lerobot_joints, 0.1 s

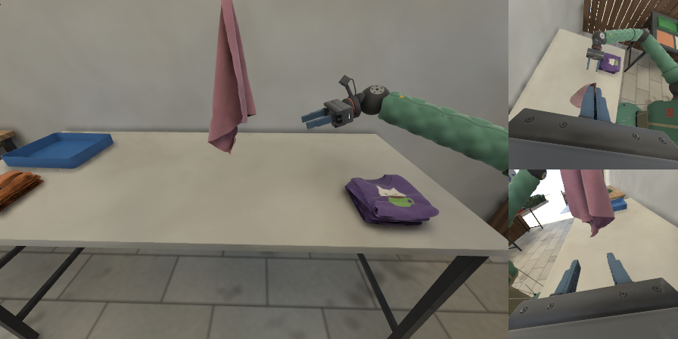R joints 86 59 -76 100 -29 58 -64, 783 -202 224, -2 95 -30, 100 2 0, 50. L joints 120 33 -79 76 136 -83 -32, 787 55 566, 1 -71 -71, -100 -2 0, 2. Torso joints 462. Base. Camera 152 -5 442, 85 -3 -53, -4 -100 0
{"right_j1.pos": 86.5, "right_j2.pos": 59.1, "right_j3.pos": -76.2, "right_j4.pos": 99.7, "right_j5.pos": -29.4, "right_j6.pos": 57.7, "right_j7.pos": -64.4, "right_grip.pos": 45, "left_j1.pos": 119.6, "left_j2.pos": 33.3, "left_j3.pos": -79.1, "left_j4.pos": 75.9, "left_j5.pos": 136.2, "left_j6.pos": -83.4, "left_j7.pos": -32.5, "left_grip.pos": 2, "t1.pos": 461.6, "forward.pos": 0.0, "left.pos": 0.0, "turn_left.pos": 0.0}

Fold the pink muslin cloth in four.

{"right_j1.pos": 86.6, "right_j2.pos": 59.7, "right_j3.pos": -76.3, "right_j4.pos": 100.8, "right_j5.pos": -29.8, "right_j6.pos": 56.3, "right_j7.pos": -63.5, "right_grip.pos": 45, "left_j1.pos": 119.6, "left_j2.pos": 33.3, "left_j3.pos": -79.1, "left_j4.pos": 75.9, "left_j5.pos": 136.2, "left_j6.pos": -83.4, "left_j7.pos": -32.5, "left_grip.pos": 0, "t1.pos": 461.6, "forward.pos": 0.0, "left.pos": 0.1, "turn_left.pos": 0.0}
